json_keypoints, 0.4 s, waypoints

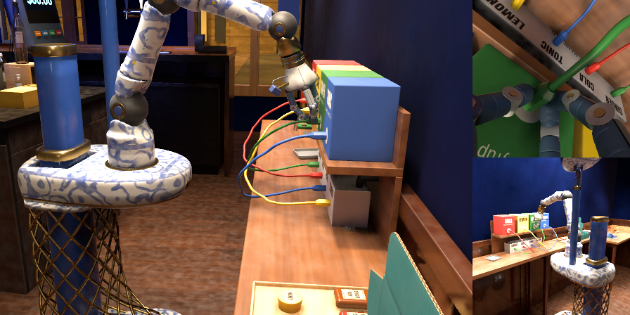R 588 -10 249, 34 12 -94, -33 95 0, 8, tips 0 -27 145, 6 2 147, -2 0 146. Base. Camera 624 -1240 503, -18 94 -29, 98 20 1
{"arm": {"points": [548.2, -23.6, 361.3, 592.9, -22.8, 249.0, 583.9, 3.3, 249.0], "thumb": [0.0, -26.5, 144.8], "index": [5.9, 2.3, 147.3], "middle": [-2.4, -0.3, 145.6]}, "base": [0.0, 0.0, 0.000]}

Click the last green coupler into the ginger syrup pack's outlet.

{"arm": {"points": [558.3, -22.6, 360.5, 608.9, -35.1, 248.7, 590.0, 18.2, 248.5], "thumb": [0.0, 2.1, 130.0], "index": [-33.4, -19.4, 105.9], "middle": [33.5, -19.1, 106.8]}, "base": [0.2, 0.1, 0.000]}
